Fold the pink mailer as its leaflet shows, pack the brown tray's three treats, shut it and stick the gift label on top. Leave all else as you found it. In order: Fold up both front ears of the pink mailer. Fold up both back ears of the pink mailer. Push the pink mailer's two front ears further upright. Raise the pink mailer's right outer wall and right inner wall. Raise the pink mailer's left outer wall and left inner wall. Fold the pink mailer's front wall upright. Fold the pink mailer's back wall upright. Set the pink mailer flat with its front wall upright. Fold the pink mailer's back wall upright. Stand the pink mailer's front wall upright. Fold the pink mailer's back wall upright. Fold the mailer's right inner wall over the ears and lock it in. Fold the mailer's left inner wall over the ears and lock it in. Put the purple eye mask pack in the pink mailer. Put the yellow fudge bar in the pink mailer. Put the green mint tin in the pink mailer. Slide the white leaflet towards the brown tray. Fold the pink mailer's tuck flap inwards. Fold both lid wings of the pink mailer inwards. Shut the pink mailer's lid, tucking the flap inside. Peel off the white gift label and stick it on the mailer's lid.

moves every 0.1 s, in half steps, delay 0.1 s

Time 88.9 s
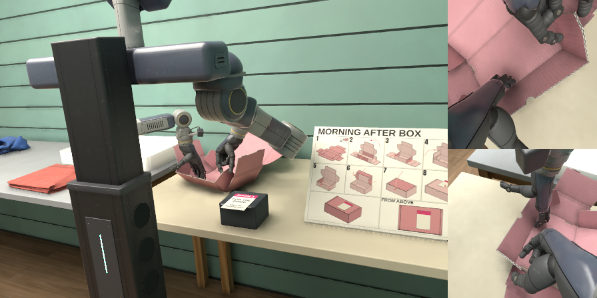C515 R492613598498591459427527563017t515524624i515569626m506544574r490540566l479539560e541571533 L453621612460583461440444443096t515536606i521370607m504370608r488369604l469375584e381569597

hold
R499498498t500504500i500496500
Rt500505500
Rt500505500i500495500
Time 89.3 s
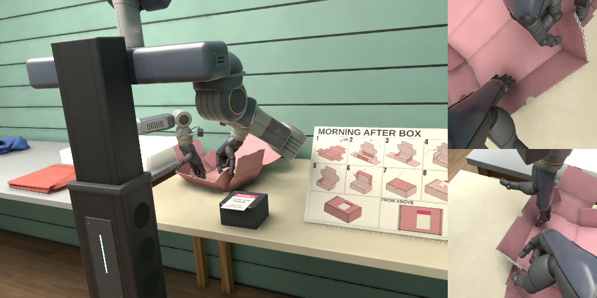C515 R492614598498591459427527563013t515527624i515566625m506544574r490540566l479539560e540571533 L453621612460583461440444443096t515536606i521370607m504370608r488369604l469375584e381569597

Rt500504500i500495500
Rt500504500i500495500
Ri500495500
Rt500504500i501495500
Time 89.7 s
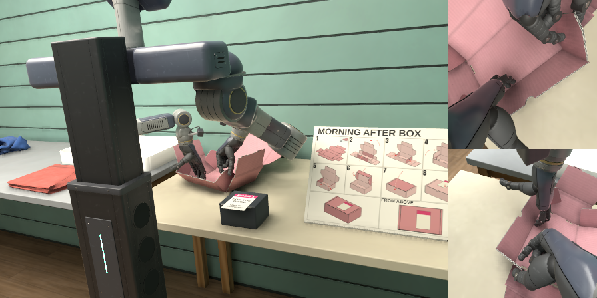C515 R492614598498591459427527563005t515532624i515561626m506544574r490540566l479539560e540571533 L453621612460583461440444443096t515536606i521370607m504370608r488369604l469375584e381569597

Rt500504500i501495500
Rt500504500i501495500
Rt499504500i500495500
Rt499504500i500495500
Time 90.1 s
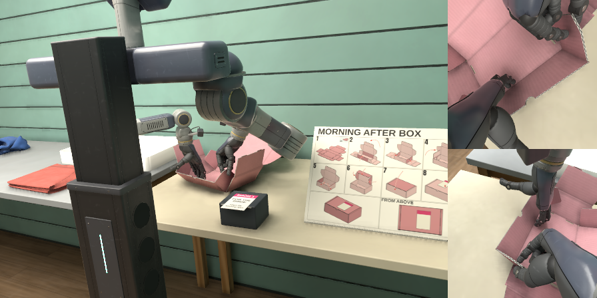C515 R492614598498591459427527563000t515536624i516556626m506544574r490540566l479539560e540571533 L453621612460583461440444443096t515536606i521370607m504370608r488369604l469375584e381569597

Rt500501500
Rt501509497i502490496m500500499r500500499l500500499
Rt503519492i504481491m500500497r500500497l500500497
R501500494t503525489i505476487l501500497 L501498494
